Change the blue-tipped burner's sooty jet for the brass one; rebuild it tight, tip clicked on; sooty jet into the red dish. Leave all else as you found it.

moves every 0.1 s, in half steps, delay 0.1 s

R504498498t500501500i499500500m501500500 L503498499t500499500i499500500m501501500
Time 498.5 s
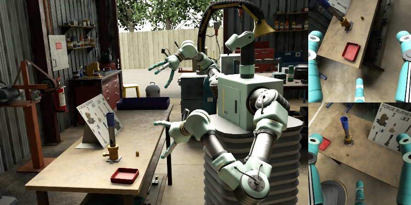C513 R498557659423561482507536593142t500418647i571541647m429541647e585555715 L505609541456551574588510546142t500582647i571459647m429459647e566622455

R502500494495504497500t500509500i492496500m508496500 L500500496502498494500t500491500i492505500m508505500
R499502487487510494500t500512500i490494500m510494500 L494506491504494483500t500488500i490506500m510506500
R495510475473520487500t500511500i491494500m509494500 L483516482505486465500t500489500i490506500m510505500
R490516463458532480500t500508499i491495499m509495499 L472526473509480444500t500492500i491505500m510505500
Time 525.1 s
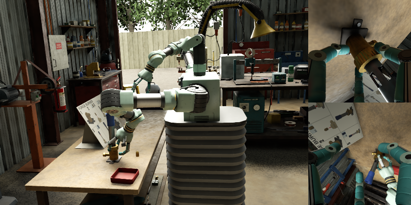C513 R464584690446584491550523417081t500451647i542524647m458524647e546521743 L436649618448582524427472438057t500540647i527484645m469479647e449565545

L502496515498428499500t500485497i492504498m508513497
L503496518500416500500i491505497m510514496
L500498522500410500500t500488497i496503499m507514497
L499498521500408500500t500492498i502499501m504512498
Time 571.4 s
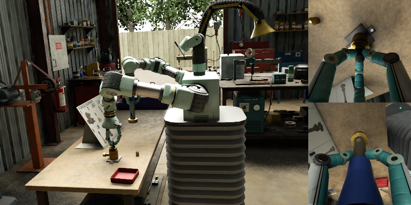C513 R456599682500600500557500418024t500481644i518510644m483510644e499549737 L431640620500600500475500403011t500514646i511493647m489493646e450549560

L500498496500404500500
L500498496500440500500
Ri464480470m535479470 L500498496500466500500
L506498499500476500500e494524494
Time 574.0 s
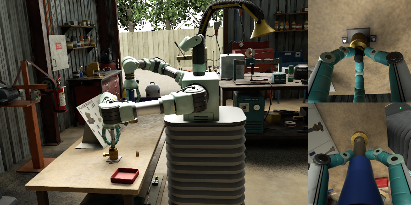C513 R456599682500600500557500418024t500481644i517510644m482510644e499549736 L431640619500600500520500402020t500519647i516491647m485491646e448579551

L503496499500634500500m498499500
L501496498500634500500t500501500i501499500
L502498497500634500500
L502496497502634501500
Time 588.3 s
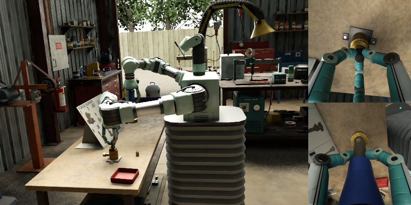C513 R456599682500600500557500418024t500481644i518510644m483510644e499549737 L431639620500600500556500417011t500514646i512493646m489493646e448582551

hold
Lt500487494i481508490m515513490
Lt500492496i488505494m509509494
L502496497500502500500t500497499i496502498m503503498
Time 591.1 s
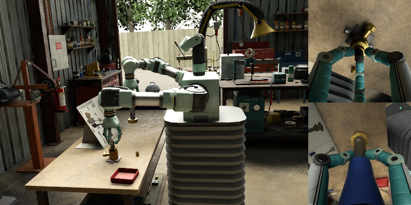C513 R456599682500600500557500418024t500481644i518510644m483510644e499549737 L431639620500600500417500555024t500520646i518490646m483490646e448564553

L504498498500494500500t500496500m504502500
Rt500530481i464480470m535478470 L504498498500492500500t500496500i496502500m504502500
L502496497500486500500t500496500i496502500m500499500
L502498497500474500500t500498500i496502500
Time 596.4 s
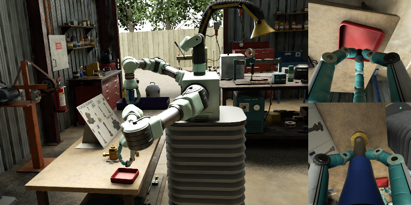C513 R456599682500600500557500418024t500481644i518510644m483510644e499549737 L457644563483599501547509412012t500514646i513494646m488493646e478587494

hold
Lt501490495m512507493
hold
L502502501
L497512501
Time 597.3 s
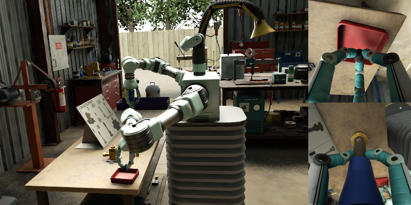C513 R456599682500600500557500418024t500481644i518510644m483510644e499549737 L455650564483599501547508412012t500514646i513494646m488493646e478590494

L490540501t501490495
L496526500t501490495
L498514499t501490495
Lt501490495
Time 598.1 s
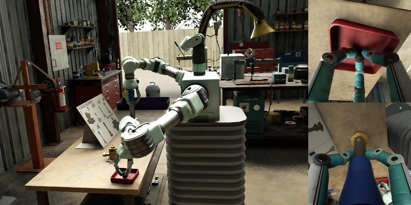C513 R456599682500600500557500418024t500481644i518510644m483510644e499549737 L452658564483599501547509412012t500514646i513493646m488493646e479595495

Lt501495498i492505496m506503497
L503496499t500499500i499500500m501500500
L503494499t500502500i501499500m499499500
Lt500503500i502499500m498499500
L504490500t500504499i503498499m497498499
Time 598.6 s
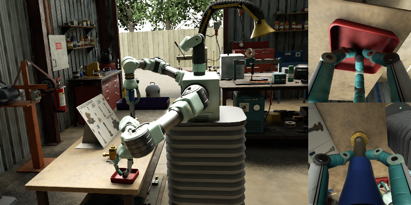C513 R456599682500600500557500418024t500481644i518510644m483510644e499549737 L452658564483599501547509412015t500515647i514492647m486492647e479594495

L504484500t500508500i507496500m493496500
L507470500t500515500i514492500m486492500
L510454499t500517500i514491500m485492500
L513442509t500512500i511493500e483468508
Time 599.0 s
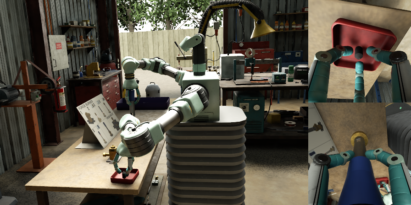C513 R456599682500600500557500418024t500481644i518510644m483510644e499549737 L453655564483599501547509412037t500527646i523487646m477487647e478593495

L516442527499502497500
L518450554499504497500
L518466583499506494500m499499500
L519478607498508492500
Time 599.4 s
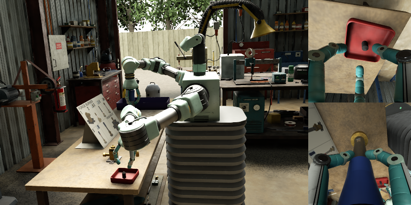C513 R456599682500600500557500418024t500481644i518510644m483510644e499549736 L455645570484599501546508411055t500536646i531482646m469483646e474589498

L517486625498508489500e416528631
L519492633498508489500e425538644
L521494634499508490500e438536645
L521494634499510490500e450526646
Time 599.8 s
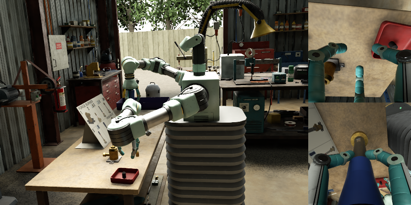C513 R455599682500600500557500418024t500481644i518510644m483510644e499549736 L458644592490600500542504409056t500536646i531482646m469482646e459592519

L521492634500510488500
L520492629501510491500
L519492619501508491500
L515494595502506494500
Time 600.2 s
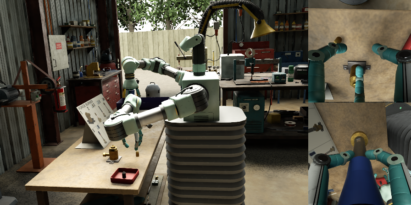C513 R456599682500600500557500418024t500481644i518510644m483510644e499549736 L461643616497600500536501407056t500536646i531482646m469482646e451596545

L511496569502504494500
L509496539
L506496516501502498500
hold
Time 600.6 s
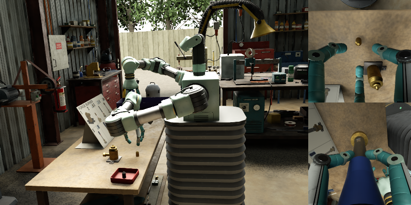C513 R456599682500600500557500418024t500481644i518510644m483510644e499549736 L463642628500600500534500406056t500536646i531482646m469482646e450596560

hold
L501498498
hold
L501504498t500496500i496502500m504502500
L502512497
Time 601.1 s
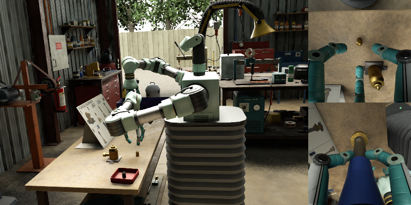C513 R456599682500600500557500418024t500481644i518510644m483510644e499549736 L463642628500600500534500406056t500536646i531482646m469482646e450596561

L502526497t500496500m504502500
L501542498t500496500i496502500m504502500
L500554500t500496500m504502500
L501558498t500496500i496502500m504502500
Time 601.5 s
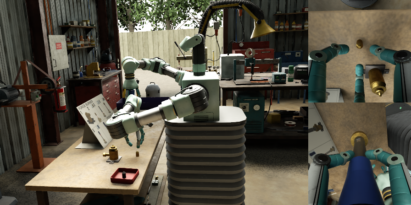C513 R456599682500600500557500418024t500481644i518510644m483510644e499549736 L463648628500600500534500406045t500530646i527484646m474485646e451599560

L501552498t500496500i497502500m504502500
L502544497t500496500i497502500m504502500
L502532497t500496500i497502500m504503500
L502522497t500496500i497502500m504503500
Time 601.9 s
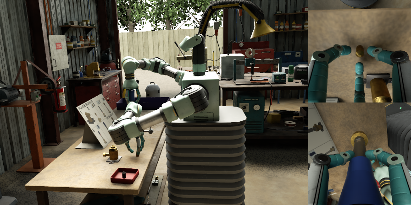C513 R456599682500600500557500418024t500481644i518510644m483510644e499549737 L463658628501600500534500406035t500525646i523487646m478487646e453605560

L501510498t500496500i497502500m504503500
Lt500496500i496502500m504502500
Lt500496500m504502500
Lt500496500i496502500m504502500
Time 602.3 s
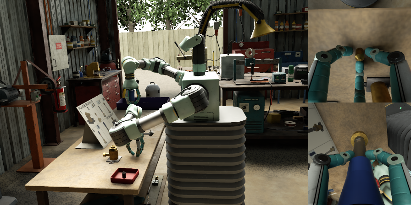C513 R456599682500600500557500418024t500481644i518510644m483510644e499549736 L463660628500600500534500406026t500520646i519489646m483490646e454607559

Lt500496500i496502500m504502500
Lt500496500m504502500
Lt500496500i496502500m504503500
Lt500496500i496502500m504503500
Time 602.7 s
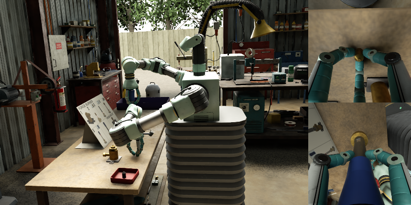C513 R456599682500600500557500418024t500481644i518510644m483510644e499549736 L463660628500600500534500406016t500516646i516491646m487492647e454607559

Lt500501500i501500500m504503500
Lt500496498i495504497m506503497
L502498497t500491495i489507493m511506492
Lt500490495i488507494m510506493
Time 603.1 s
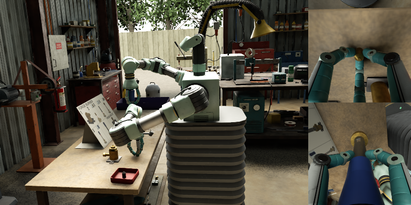C513 R456599682500600500557500418024t500481644i518510644m483510644e499549736 L463660629500600500534500406014t500515647i515492646m490494647e454607559

hold
hold
L502490497t500491496
L499480497m509507494
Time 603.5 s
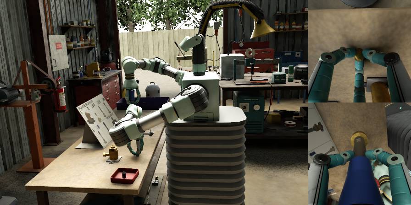C513 R456599682500600500557500418024t500481644i518510644m483510644e499549736 L463660628500600500534500406012t500514646i514492646m490494646e454607559

L493458496t500490495i489507494m510507494
L485438493500496500500i488507494
L470414488500490500500
L453404484500486500500t500489495i488507493m510508493
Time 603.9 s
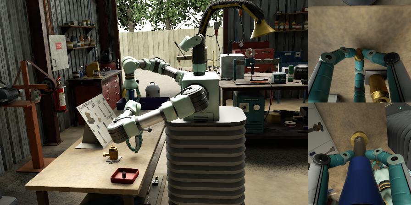C513 R456599682500600500557500418024t500481644i518510644m483510644e499549736 L461652628500600500535500406012t500514646i514492646m490494646e453603559

L430404479500480500500m511508493
L413418473500474500500i487508493
L399442469500470500500
L396464467500468500500m512508493
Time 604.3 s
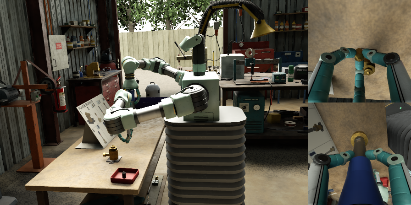C513 R456599682500600500557500418024t500481644i518510644m483510644e499549736 L448637624501600500547500412012t500514646i514492646m490494646e449592556

L410484471500474500500t500488494i487509492
L433496479501480503500m512509492
L464504486501488503500t500487494i486509492m513509492
Rt500529481i464479469m535478469 L485508493
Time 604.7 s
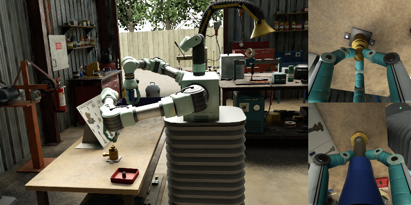C513 R455599682500600500557500418024t500481644i518510644m483510644e499549737 L432634620501600500560500420012t500514646i514492646m490494646e449587553

hold
hold
hold
L502500497
L502502497
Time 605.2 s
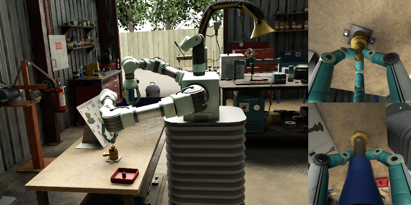C513 R456599682500600500557500418024t500481644i517510644m482510644e499549737 L431636620500600500561500421011t500514646i514492646m490494646e449588552

L502508497
L502510497
L500512496
L500512496
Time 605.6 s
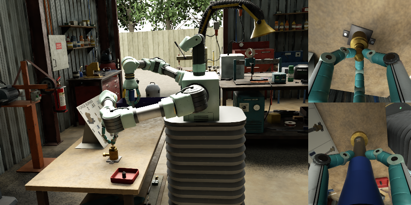C513 R456599682500600500557500418024t500481644i517510644m482510644e499549737 L431637619500600500561500421011t500514646i514492646m490494646e449589552

L502510497
hold
hold
L502500497i486510492m512510492
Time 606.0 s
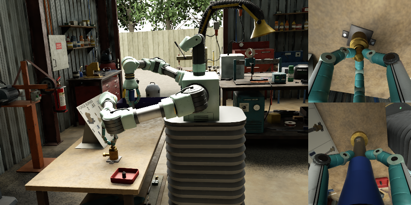C513 R456599682500600500557500418024t500481644i517510644m482510644e499549737 L431639619500600500561500421011t500514646i514492646m490494646e449590552

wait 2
L502500497500516500500t500485492i483512490m515512490
L502500497500536500500i483512489m516512489
L502498497500572500500
L502498497500604500500
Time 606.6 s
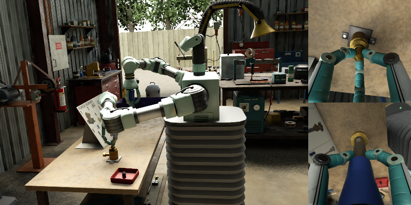C513 R456599682500600500557500418024t500481644i517510644m482510644e499549737 L431639619500600500550500413011t500514646i513492646m490494646e449590552

L502498497500626500500
Rm536480469 L503498495500632500500
L503498495502634501500
L502498494502634501500
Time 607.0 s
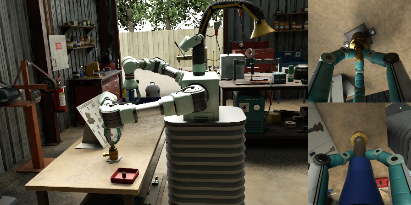C513 R456599682500600500557499418024t500481644i517510644m483510644e499549737 L431639620500600500478500403011t500513646i513491646m490494646e448584552

L502498494500634500500
L502498494500634500500
L500498493500632500500
L500498493500632500500i484514489m517513488
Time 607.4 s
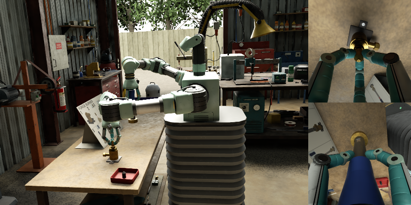C513 R456599682500600500557500418024t500481644i518510644m483510644e499549736 L431639620500600500413500450011t500513646i513491646m489494646e448577551

L500498493500634500500
L498498492502634501500
L498498492502634501500t500485492i486515489m518512488
L498498492502634501500e500484504
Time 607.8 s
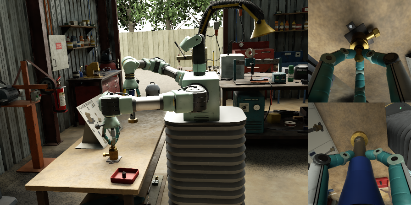C513 R456599682500600500557500418024t500481644i518510644m483510644e499549736 L431639620501600500404501530011t500513646i512491645m489494646e448572552

L495498492499634502500
L495498492499632502500
L495498492501632503500
L494498494502634501500i487515490m519511487
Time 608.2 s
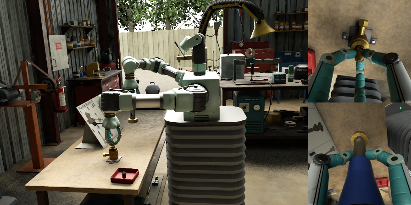C513 R456599682500600500557500418024t500481644i518510644m483510644e499549736 L432639620501600500456501590011t500514646i511491645m488495646e448568552

L494498494502634501500
L496498495502634501500
L495498497501634503500t500484491i488515491m519510488
L495498497501634503500
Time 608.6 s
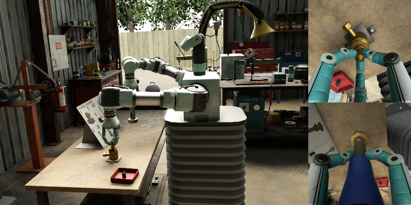C513 R456599682500600500557500418024t500481644i518510644m483510644e499549736 L432639619501600500536499593011t500515646i512492645m489495646e448564553

L497498498501634503500
L497498498502634501500
L498498499500634500500
L498498499500634500500
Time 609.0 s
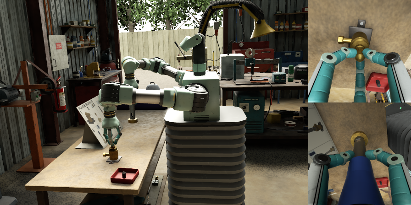C513 R456599682500600500557500418024t500481644i518510644m483510644e499549736 L431640619501600500593499537011t500515646i513493645m490496646e448560554

L498496499501634503500m517509489
L500498500502626501500
L501498498502588501500
L503498499500546500500
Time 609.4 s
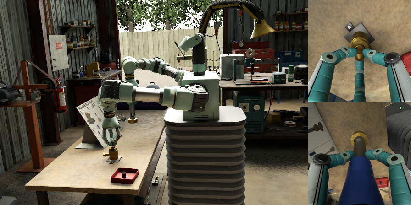C513 R456599682500600500557500418024t500481644i518510644m483510644e499549737 L431640619500600500592500460011t500515646i514494646m491495646e449557555

hold
Lt500483491i484512489m515510489
hold
Lt500487494i488509493m511508493
L504496500500498500500t500496498i496503498m504503498
L506496502500494500500t500501500i501500500m499500500
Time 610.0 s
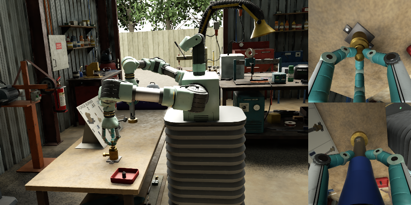C513 R456599682500600500557500418024t500481644i518510644m483510644e499549737 L431640619500600500586500449011t500515646i514494646m491495646e449556556

L506498502500488500500t500502500i502499500m498499500
L507498500502478501500t500503500i503499500m498499500
L506498499502444501500t500503500i503499500m499499499
L504496498500404500500i501499500
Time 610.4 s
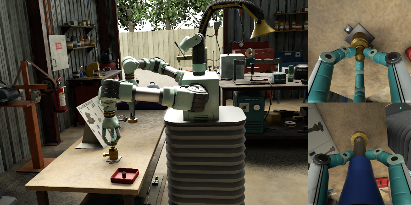C513 R456599682500600500557500418024t500481644i518510644m483510644e499549737 L431639620500600500589500455017t500517646i516493646m487493647e449556556

L502498497500376500500t500500499m500500499
L502498497500368500500t500499500
L502498497500366500500e497526493
L502498497500366500500
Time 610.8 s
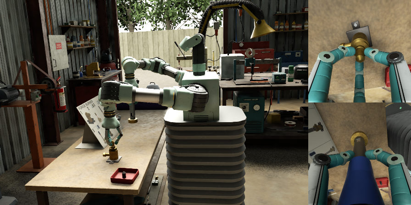C513 R456599682500600500557500418024t500481644i518510644m483510644e499549737 L431639620500600500598500519020t500519646i517492646m487492646e448558555

L502496497500364500500
L504496498500364500500m501502499
L504496498500366500500m501501500
L504498498500366500500
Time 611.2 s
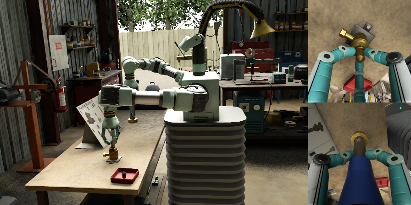C513 R456599682500600500557500418024t500481644i518510644m483510644e499549737 L431639620500600500552500586020t500518646i517492646m486492646e448562553

L501498498500366500500
L501498498500364500500
L501498498500364500500m501501499
L504498498500366500500
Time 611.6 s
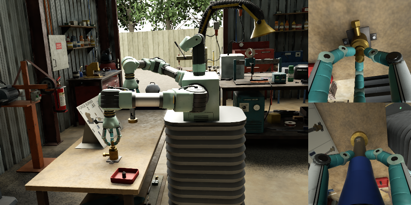C513 R456599682500600500557500418024t500481644i518510644m483510644e499549737 L431639620500600500472500596020t500518646i517492646m487491646e448566552

L502498497498366499500m501503499
L502498497498366499500e498536499
L501498498500364500500
L502498497499366502500
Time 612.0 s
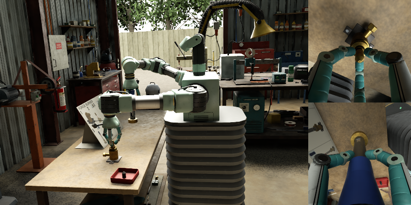C513 R456599682500600500557500418024t500481644i518510644m483510644e499549737 L431639620501600500410501544020t500518646i517492646m486492646e448570552

L502496497499366502500m502502499
L504498498500366500500
L502498497500364500500m502502499
L502498497500366500500
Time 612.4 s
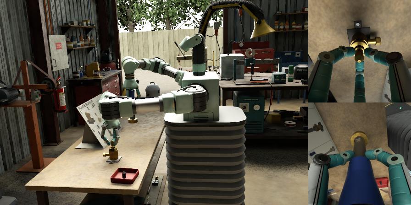C513 R456599682500600500557500418024t500481644i518510644m483510644e499549737 L431639620500600500407500463019t500518646i517492646m486493646e448576551

L502498497500366500500
L504498498500366500500
L504498498500364500500
L504496498500366500500
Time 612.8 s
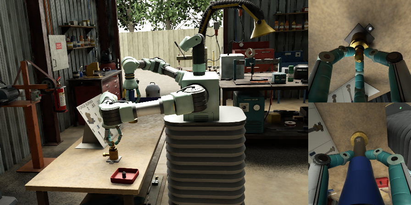C513 R456599682500600500557500418024t500481644i518510644m483510644e499549737 L431640620500600500465500406019t500518646i517492646m487493646e448582551

L502496497500366500500m501501499
L502498497500374500500
L502498497500412500500m501501499
L504498498500456500500
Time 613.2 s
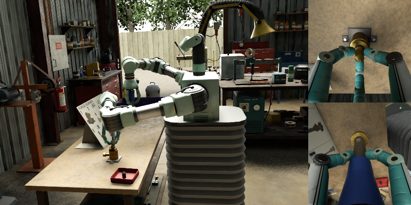C513 R456599682500600500557500418024t500481644i518510644m483510644e499549737 L431639620500600500544500410019t500518646i517492646m487493645e449588552

hold
L504498498500498500500
Lm501500500
Lt500496500i497500500m498498501
L504498498500502500500t500495500i496500500
L504498498500504500500
